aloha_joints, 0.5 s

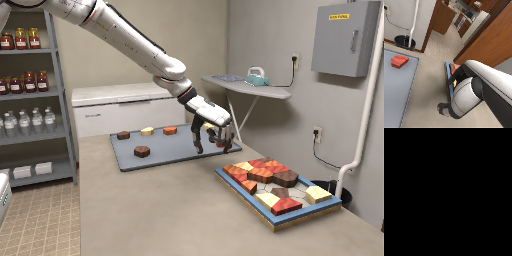R joints -20 40 86 -56 39 71, 771 181 923, 2 5 -100, 90 -44 0, 42, tips 21 23 177, 22 110 178, 8 61 106, -14 57 94, -31 55 84. Torso joints 554. Base. Camera 388 -586 1283, 35 88 -32, 93 -38 -2
[-0.346, 0.690, 1.506, -0.985, 0.685, 1.245, 0.30, 0.021, 0.023, 0.177, 0.022, 0.110, 0.178, 0.008, 0.061, 0.106, -0.014, 0.057, 0.094, -0.031, 0.055, 0.084, 0.554, 0.000, 0.000, 0.000]

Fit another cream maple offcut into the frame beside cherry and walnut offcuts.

[-0.507, 0.701, 1.488, -0.950, 0.659, 1.252, 0.30, 0.021, 0.023, 0.177, 0.022, 0.110, 0.178, 0.008, 0.062, 0.105, -0.014, 0.058, 0.093, -0.030, 0.056, 0.084, 0.554, 0.000, 0.000, 0.000]
